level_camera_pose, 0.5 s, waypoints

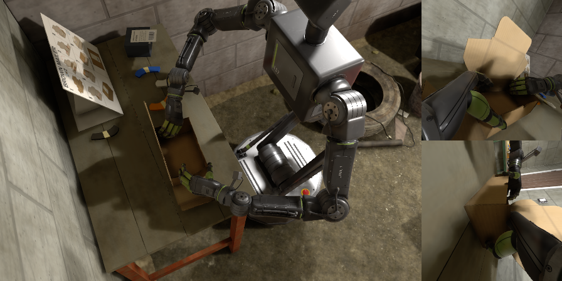R -207 1164 694, -59 72 -36, 42 -11 -90, 14, tips 16 34 123, 21 64 124, 5 62 124, -13 64 122, -28 65 110. L -85 1120 521, -31 40 86, 94 26 21, 83, tips 15 11 124, 21 -87 126, 5 -87 125, -7 -90 121, -29 -88 109. Base. Camera 1995, -2 87 49, 100 2 0
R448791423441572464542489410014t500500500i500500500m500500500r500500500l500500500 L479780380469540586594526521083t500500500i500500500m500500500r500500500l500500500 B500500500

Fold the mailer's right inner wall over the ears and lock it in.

R449793423436568463544493411000t503525489i500491497m500493498r500498500l500499500 L479781381471540587595523521087i500492500m499491500r497497502l501494499
